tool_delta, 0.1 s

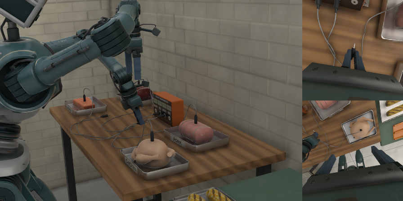R -74 282 1399, 0 100 0, 27 0 -96, 110. L -72 543 1673, 29 95 11, 36 0 -93, 11. Base. Camera 1446, -1 26 96, 100 5 0

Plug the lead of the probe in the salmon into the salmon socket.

R500500500 L520466490501500499489 B500500500
